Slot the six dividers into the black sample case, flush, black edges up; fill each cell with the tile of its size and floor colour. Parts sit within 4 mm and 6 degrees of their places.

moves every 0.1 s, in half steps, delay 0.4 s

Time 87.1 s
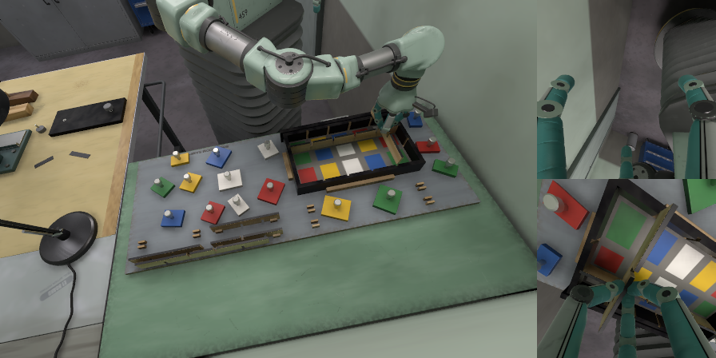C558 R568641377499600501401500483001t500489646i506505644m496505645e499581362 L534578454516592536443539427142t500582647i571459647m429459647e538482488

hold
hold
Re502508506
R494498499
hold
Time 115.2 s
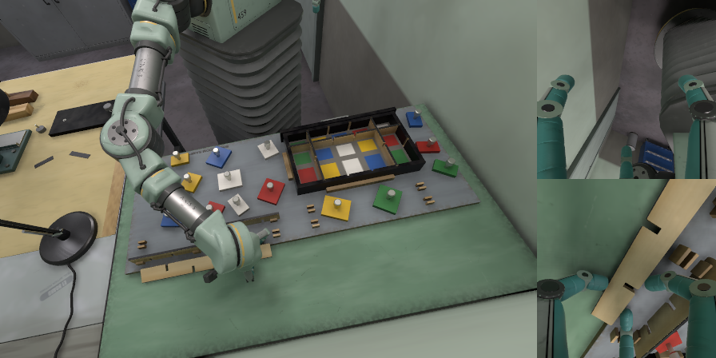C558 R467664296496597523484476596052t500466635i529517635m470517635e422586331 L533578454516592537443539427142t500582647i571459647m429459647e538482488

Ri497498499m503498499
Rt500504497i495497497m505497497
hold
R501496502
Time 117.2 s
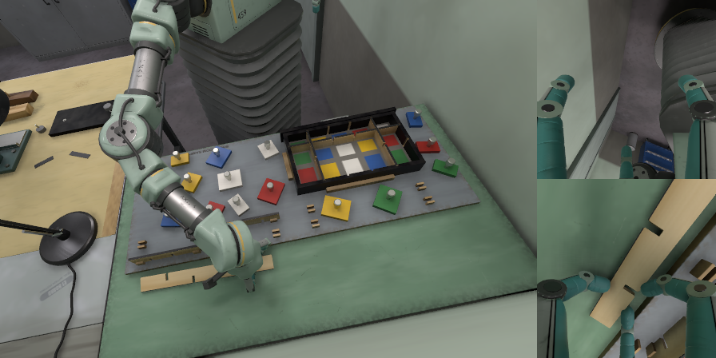C558 R468665288498600507483493598041t500469633i522515631m478514631e420586331 L533578454516592537443539427142t500582647i571459647m429459647e538482488

Rt500497503i503501500m497501500
R498486501t500496505i504502502m496502502
R492468503
R467458498t500501498i503501502m497501502
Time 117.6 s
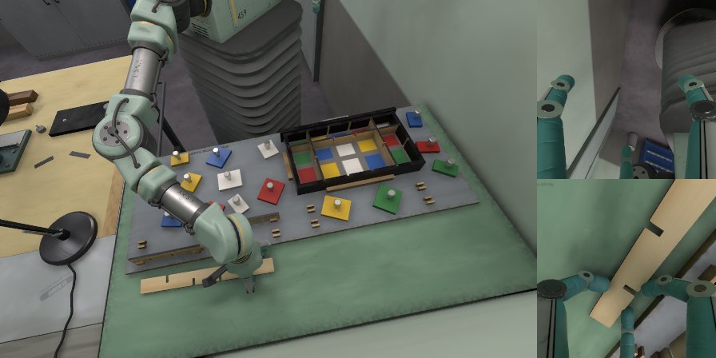C558 R468666287499600500483500599041t500468634i523516631m477515631e417586332 L533578454516592537443539427142t500582647i571459647m429459647e538482488

R428460491t500502497i502500502m497501502
R394474483i502500502
R375484481i502500501
R381490482m499500501
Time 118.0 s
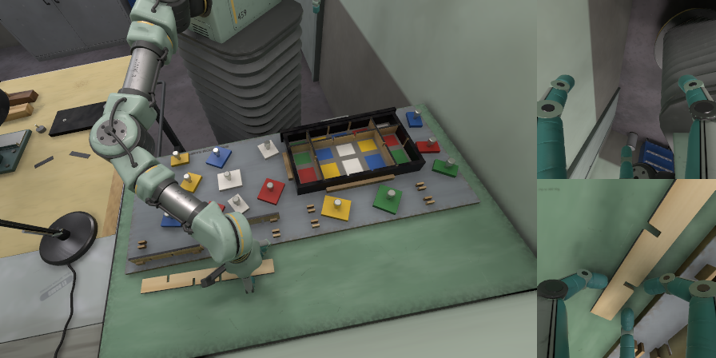C558 R467662287500600500483500599049t500465637i526517633m474516633e415584331 L533578454516592537443539427142t500582647i571459647m429459647e538482488

R403492486
R433494490
hold
R486496500
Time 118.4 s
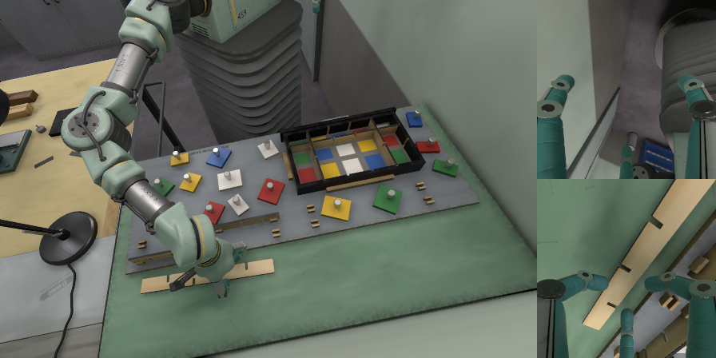C558 R448659284500600500483500599051t500467635i529517634m472517634e402581334 L533578454516592537443539427142t500582647i571459647m429459647e538482488

hold
hold
hold
hold
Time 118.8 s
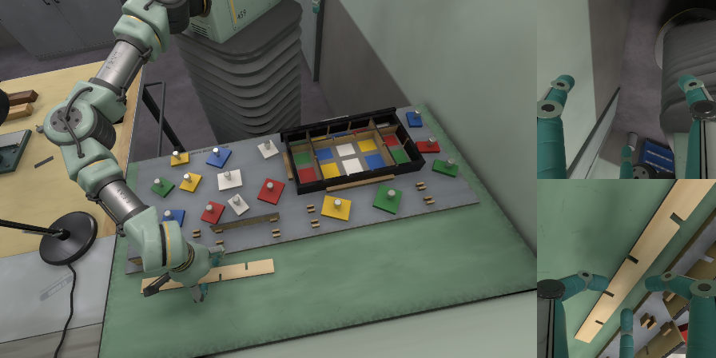C558 R440659282500600500483500599051t500467635i529517634m471517635e398579335 L533578454516592537443539427142t500582647i571459647m429459647e538482488

R499502506500502500500
R499506506500504500500
R500510507
R500510507499506498500
R500510507
R499510506
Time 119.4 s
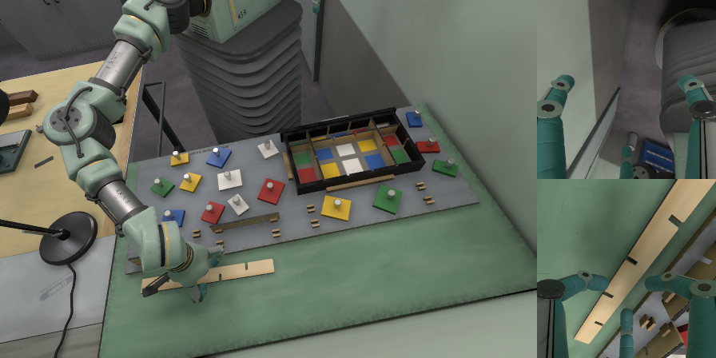C558 R440659282500600500484500599051t500467635i529517634m471517635e397579335 L533578454516592537443539427142t500582647i571459647m429459647e538482488

R499510503500502500500
R499512503
R499512503
R501510504
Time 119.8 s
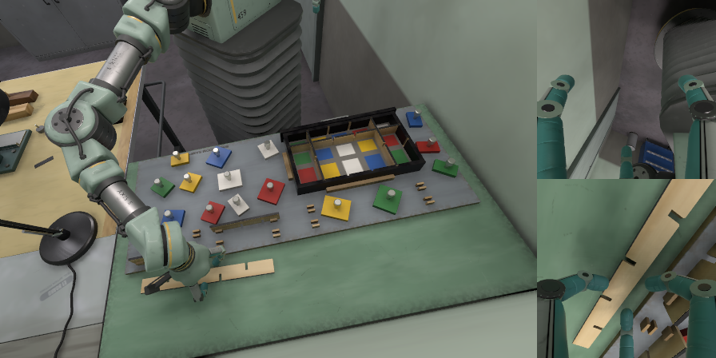C558 R440662283500600500487500599051t500467635i529517634m471517635e397580335 L533578454516592537443539427142t500582647i571459647m429459647e538482488

R502506503
R502506503
R499504503
R499504503
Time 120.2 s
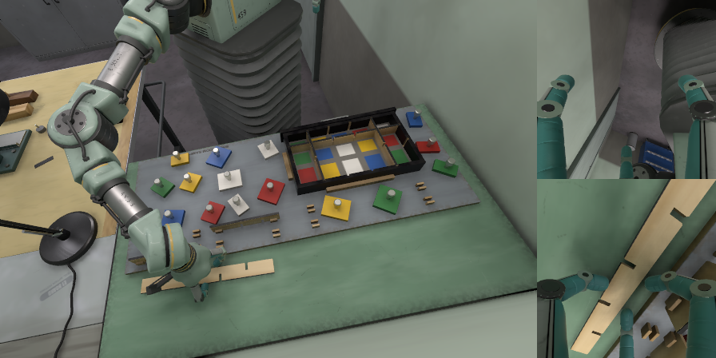C558 R440664283500600500487500599051t500467635i529517634m471517635e398581335 L533578454516592537443539427142t500582647i571459647m429459647e538482488

R499504503
R499504503
Rt500499500m499500500
R499496503i501500501
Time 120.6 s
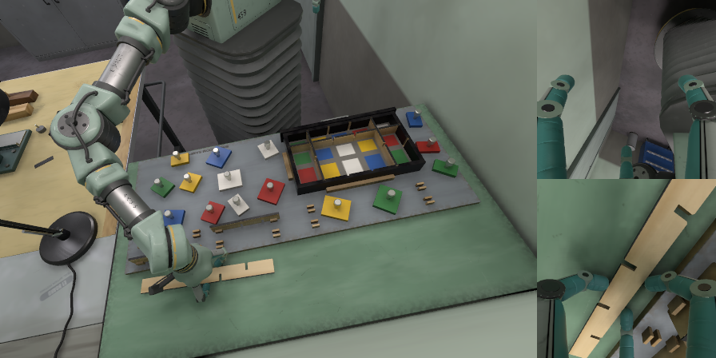C558 R440666283500600500487500599051t500467635i529517634m471517635e399582335 L533578454516592537443539427142t500582647i571459647m429459647e538482488

Rm499500501
Rt500499501i501500501
hold
hold
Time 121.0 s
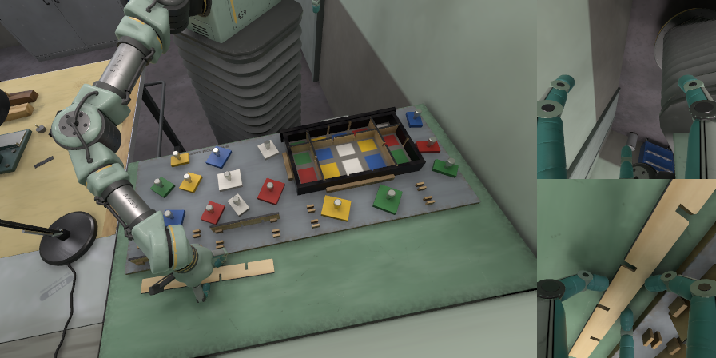C558 R440666283500600500487500599051t500467634i529517634m471517634e399582335 L533578454516592536443539427142t500582647i571459647m429459647e538482488

hold
Rt500502499i498498498m502498498
R499498503t500506498i496497498m504497498
Ri495497498
R499498503t500501500i499500500m501500500
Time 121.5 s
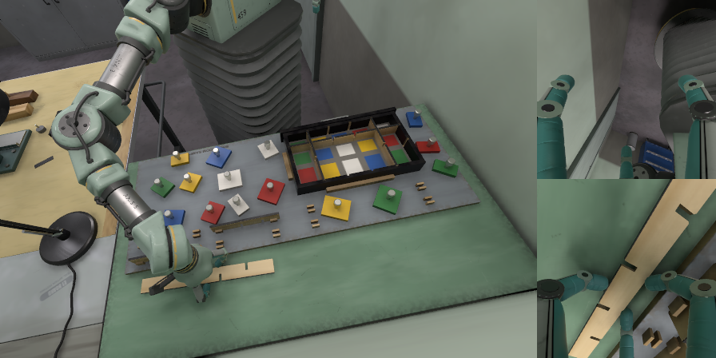C558 R440666283500600500487500599052t500466635i530517635m471517635e399582335 L533578454516592537443539427142t500582647i571459647m429459647e538482488

Ri498498499m502498499
Rt500502499i497497498m504497498
hold
Rt500504497i495497497m504497497
Ri496497498m503497498
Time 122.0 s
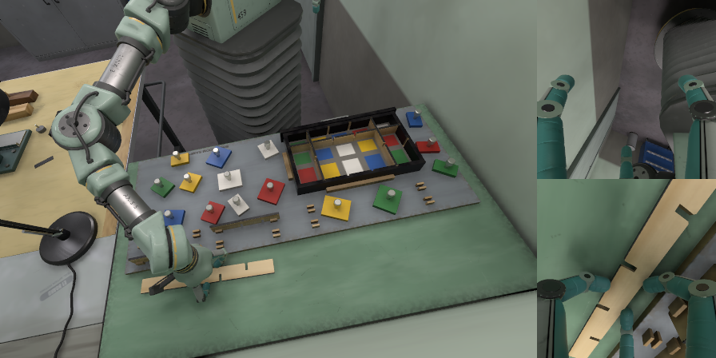C558 R440666283500600500487500599047t500468634i526516633m473516633e399582335 L533578454516592537443539427142t500582647i571459647m429459647e538482488

R499498503
Ri499496499
R499498503
hold
hold
R499500503
hold
R499498503m501496499
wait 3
R499490503
R499482503
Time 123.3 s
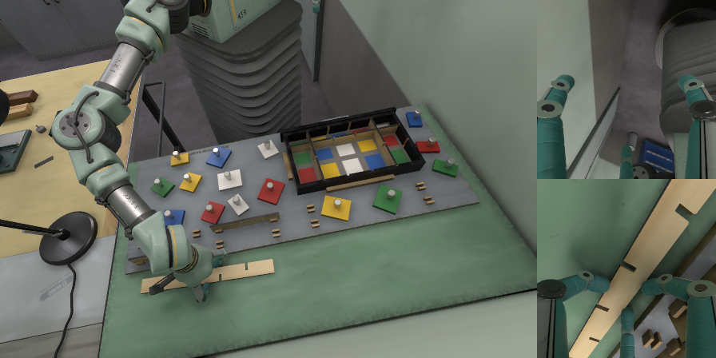C558 R440666283500600500487500599043t500468632i524515632m476515632e399582335 L533578454516592537443539427142t500582647i571459647m429459647e538482488

R499476503
R501472502i498497499m502497499
R502472503
R499470503
R499464503
R499456503
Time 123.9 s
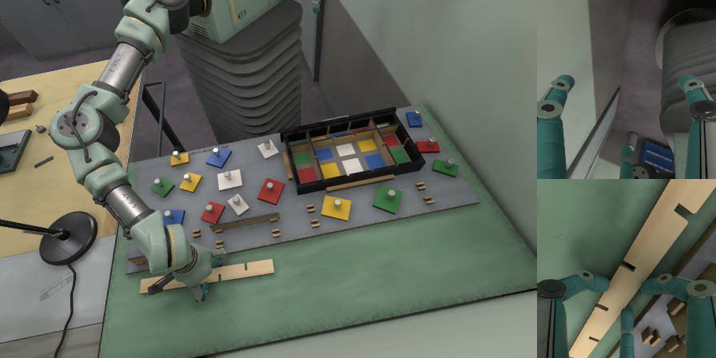C558 R440664283500600500487500599043t500468633i524515632m476515632e398581335 L533578454516592537443539427142t500582647i571459647m429459647e538482488

R499438503
R503422505500502500500
R516422520500514500500
R535432537500528500500
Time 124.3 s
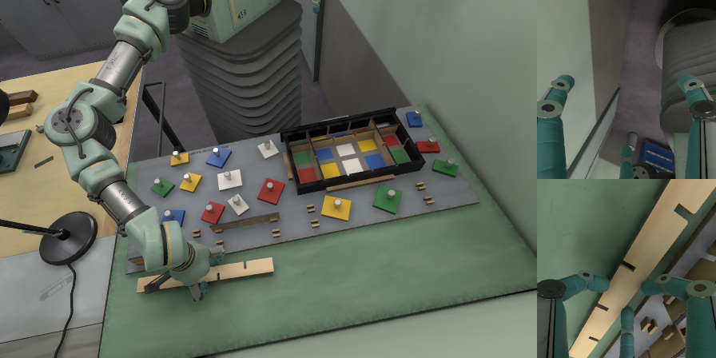C558 R440660283500600500487500599042t500468633i523515632m476515632e396579335 L533578454516592537443539427142t500582647i571459647m429459647e538482488

R556456556500540500500
R568474567500544500500
R575490574500548500500
R578496578500548500500
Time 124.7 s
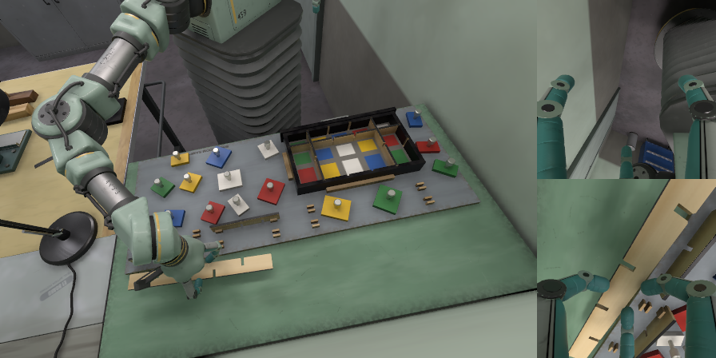C558 R441648284500600500491500600042t500468633i523515632m476515632e394575336 L533578454516592537443539427142t500582647i571459647m429459647e538482488

R579498579502548499500
R578496578502548499500
R578496578502550499500
R578496578500550500500
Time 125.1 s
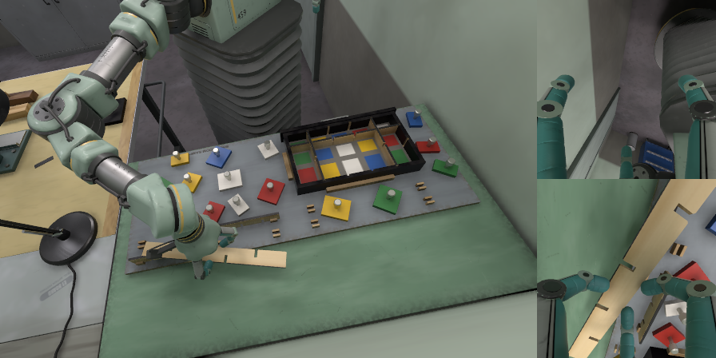C558 R453644295500600499517501599042t500468633i523515632m476515632e396575335 L533578454516592537443539427142t500582647i571459647m429459647e538482488

R579498579500548500500
R579496579500548500500
R578496578502548499500
R578496578502550499500
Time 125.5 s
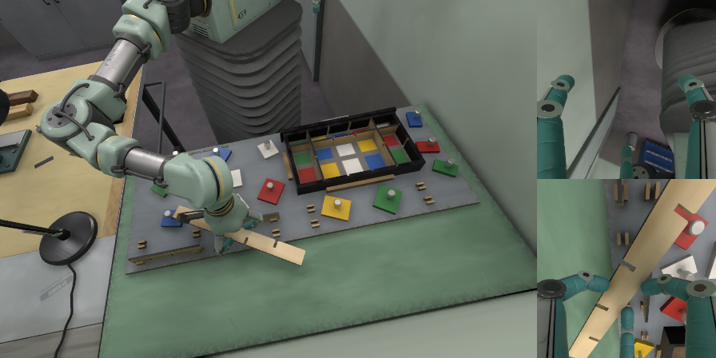C558 R466644307500600500544500590042t500468633i523515632m477515632e402578333 L533578454516592537443539427142t500582647i571459647m429459647e538482488

R578496578502550499500
R579496576500548500500
R578498578500548500500
R578498578500548500500
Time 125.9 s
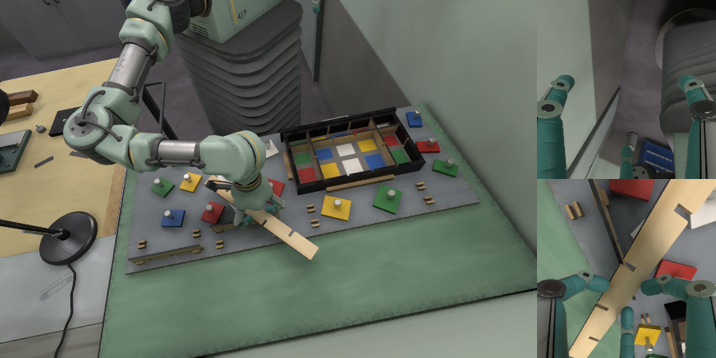C558 R479644320500600500567500574042t500468633i523515632m477515632e411583332 L533578454516592537443539427142t500582647i571459647m429459647e538482488

R574498575500548500500
R568502567500548500500
R550510551500548500500e557526509
R530518533500544500500
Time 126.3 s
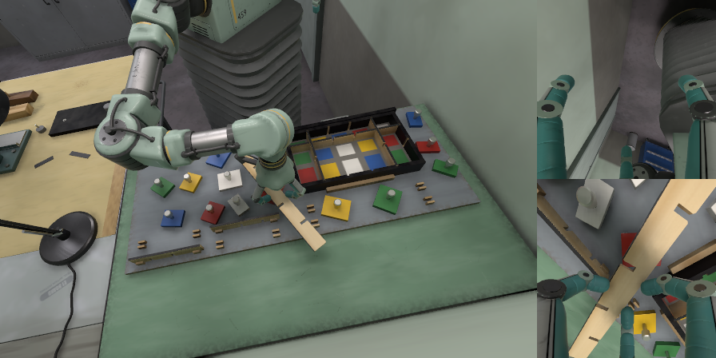C558 R493644332500600500585500552042t500468633i523515632m477515632e424588331 L533578454516592537443539427142t500582647i571459647m429459647e538482488

R514516517499530498500
hold
hold
hold
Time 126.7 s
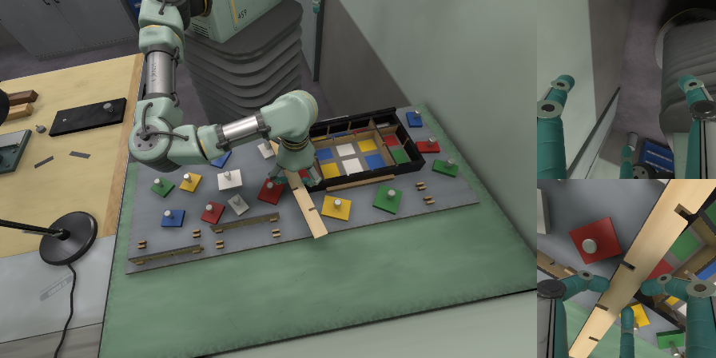C558 R503646342500600500596500526042t500468633i523515632m477515632e434592332 L533578454516592537443539427142t500582647i571459647m429459647e538482488

R499498503500500500500
hold
R499500503
R499506506503500501500
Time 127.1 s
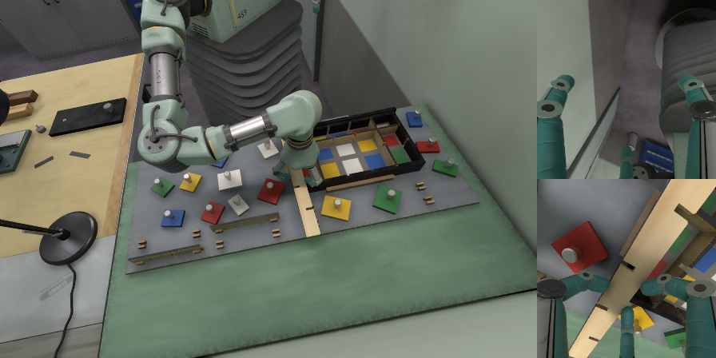C558 R505648343501600500599499517042t500468633i523515632m477515632e435594333 L533578454516592537443539427142t500582647i571459647m429459647e538482487

R497510507
R498514504
R499514503500498500500
R499512503
R499508503
R499504503
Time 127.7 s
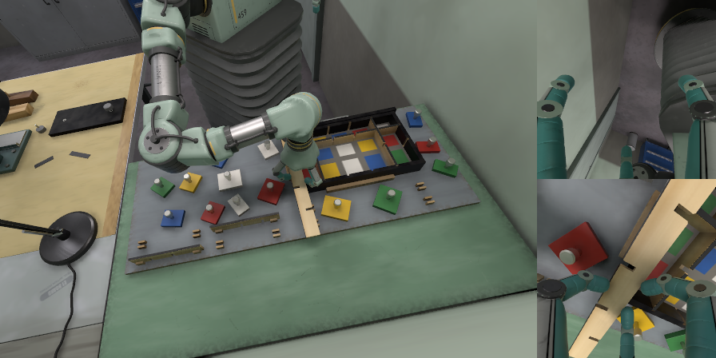C558 R504649344501600501599499517042t500468633i523515632m477515632e435595333 L533578454516592537443539427142t500582647i571459647m429459647e538482487

hold
hold
R499498503t500502499i499499499m501499499
Rt500500501i499500500m501500500
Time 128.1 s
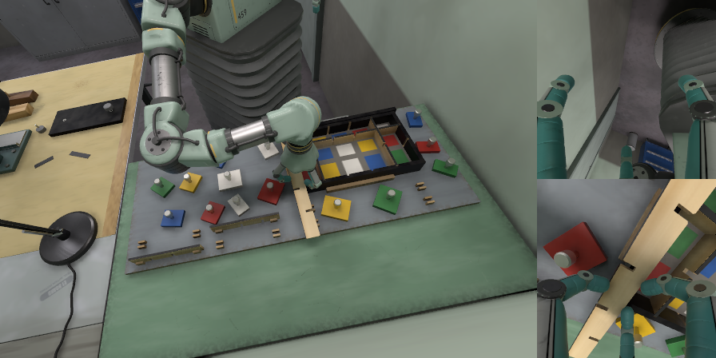C558 R504652344501600501598499518042t500468633i523515632m477515632e434596334 L533578454516592537443539427142t500582647i571459647m429459647e538482487

Rt500499501i501501500m499501500
Rt500497504i503501500m497502500
Rt500496505i505502502m495502502
Rt500495505i507503506m493503506
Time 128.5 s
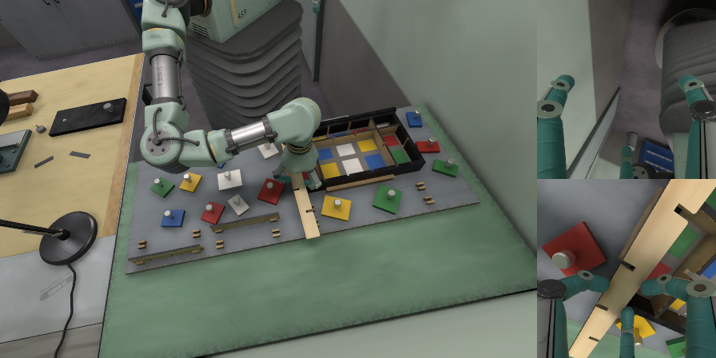C558 R504652344501600501598499518042t500468633i523515632m477515632e434596334 L533578454516592537443539427142t500582647i571459647m429459647e538482487

Rt500495505i506503506m494502506
Rt500498501
Rt500501499i502500502m496502504
Rt500500499m495502503
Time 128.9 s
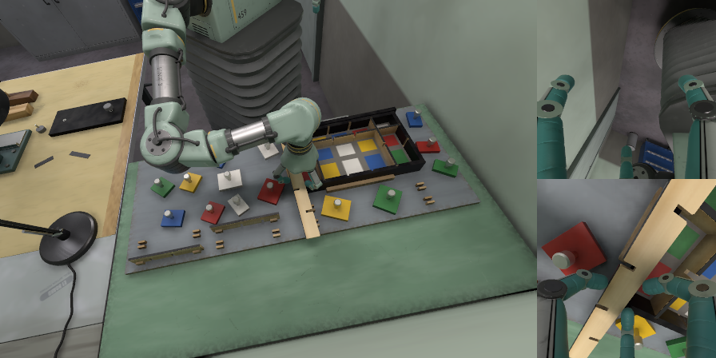C558 R504652344501600501598499518052t500464638i527517634m472517634e434596334 L533578454516592537443539427142t500582647i571459647m429459647e538482487

Rt500501499
Rm494503503
R498498501m493503503
R498492501m493504504
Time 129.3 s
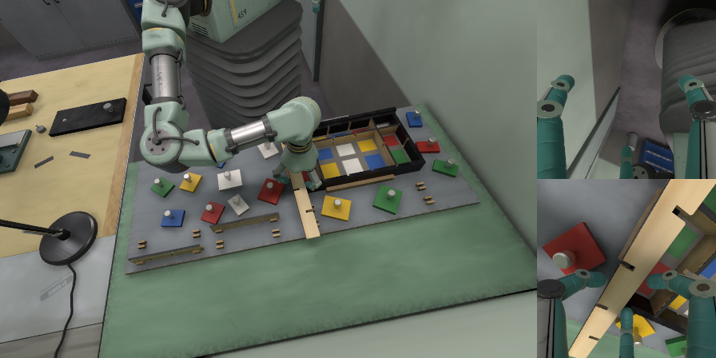C558 R504651344501600501598499518056t500462639i532519638m471517637e434596334 L533578454516592537443539427142t500582647i571459647m429459647e538482487

R498484501m492504504
R498476501
R499466503m498501500
R499456503m503499498
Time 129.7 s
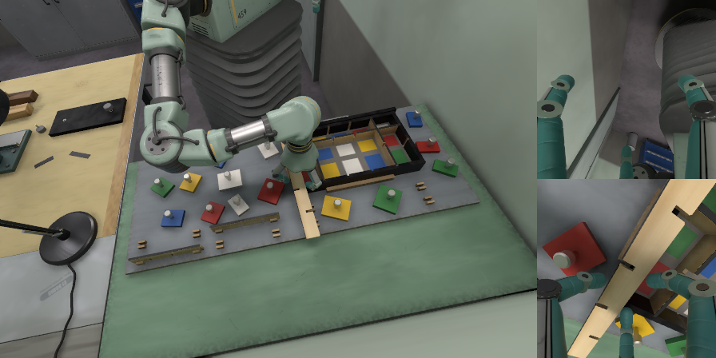C558 R504651344501600501598499518057t500463639i532518638m469518638e434596334 L533578454516592537443539427142t500582647i571459647m429459647e538482487

R499458503m504498498
R499472503
R499486503m502499499
hold
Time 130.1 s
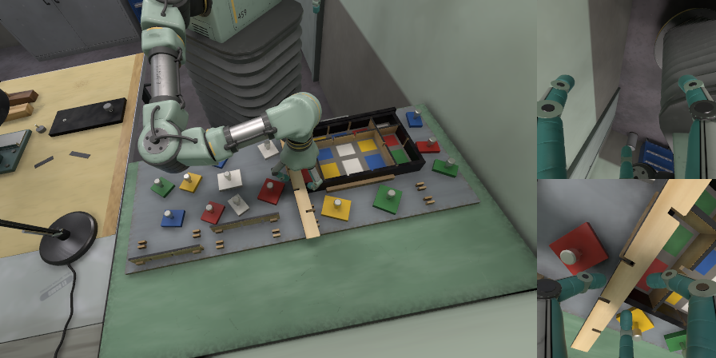C558 R504647344501600501598499518060t500463639i532518638m465520640e435593333 L533578454516592537443539427142t500582647i571459647m429459647e538482487

hold
hold
Rt500494504i505503504m495503504
Rt500480509i518510509m483510509
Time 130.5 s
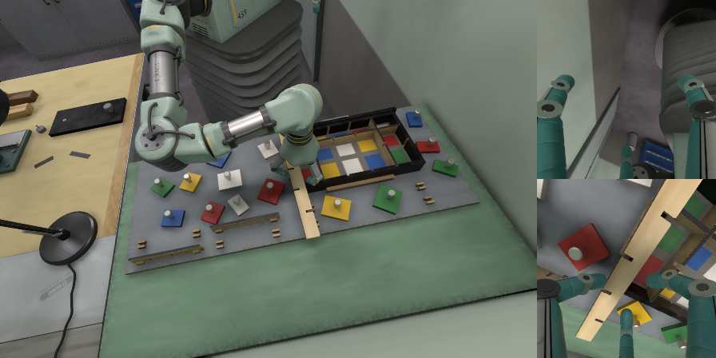C558 R504643344501600501598499518058t500463639i532518638m468519638e435592332 L533578454516592537443539427142t500582647i571459647m429459647e538482487

Rt500467509i528516509m472516509
Rt500464504i532518504m469518504
Ri523513500m477513500
Rt500488498i512507498
Rt500495499
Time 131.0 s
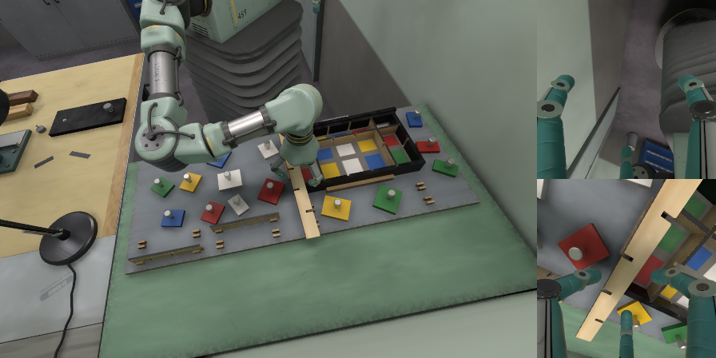C558 R504643344501600501598499518096t500443647i548528647m452528647e435592332 L533578454516592537443539427142t500582647i571459647m429459647e538482487

hold
Rt500499500
R499492503501492497500t500511500i495497500m506497500
R498482501500472490500t500513500i490494500m510494500
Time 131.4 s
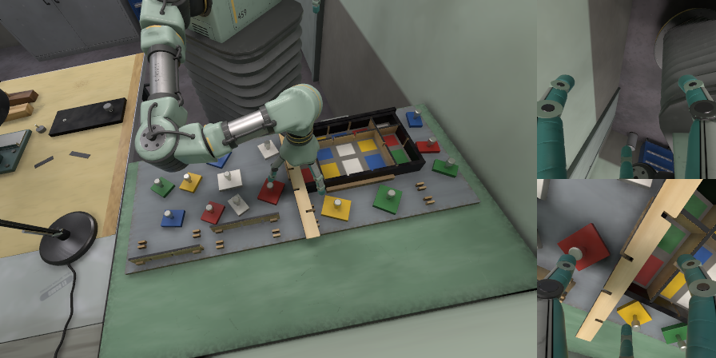C558 R504643344501600501598499518142t500418647i570541647m429541647e435592332 L533578454516592537443539427142t500582647i571459647m429459647e538482487

R497470499501452480500t500511499i490494499m509495499
R494464499500438476500t500508499i491495499m508495499
R492462496497432475500t500506500i490495500m509495500
R493462493495430475500t500505500i489494500m510494500
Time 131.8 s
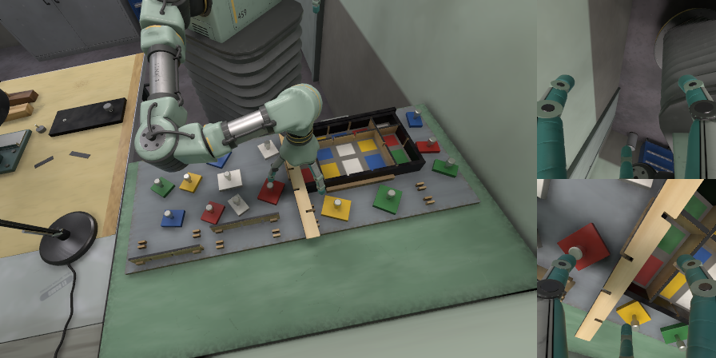C558 R504643344502600501597498523134t500426647i565538647m435538648e434591332 L533578454516592537443539427142t500582647i571459647m429459647e538482487

R492464488492432474500t500505500i489494500m510494500
R488466486491432472500t500506500i490494500m510495500
R486470483488434472500t500507500i489494500m510494500
R485474479485434471500t500508500i489494500m510494500
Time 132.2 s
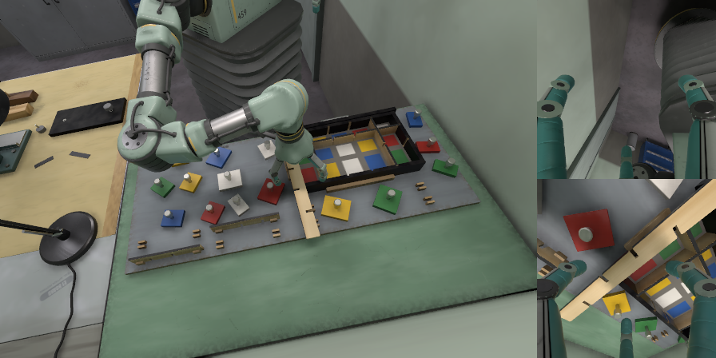C558 R504637343515599504581485557110t500435647i553531647m446531647e426589331 L533578454516592537443539427142t500582647i571459647m429459647e538482487

R484478477484434473500t500509500i490494500m510494500
R482484474481434472500t500509500i490494500m510494500
R482488471480436470500t500509500i490494500m511494500
R481492469477438470500t500511500i490494500m511494500
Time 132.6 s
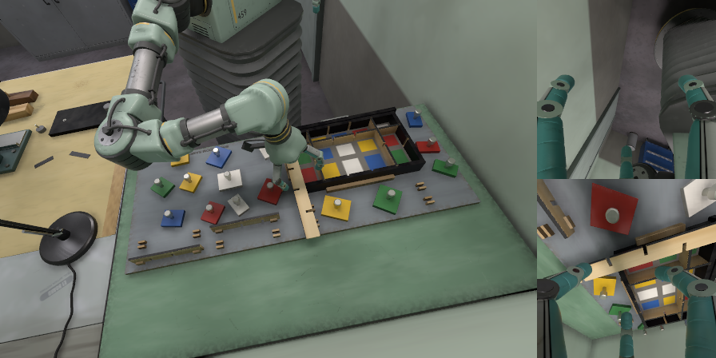C558 R502632340529595506550479584085t500443647i540523647m458524647e416586332 L533578454516592537443539427142t500582647i571459647m429459647e538482487

R481494469474438469500t500512500i490494500m511494500
R480496470471440469500t500512500i490494500m511494500
R480500470468440468500t500512500i496497500m510494500
R480502470467442469500t500513500i495497500m505497500
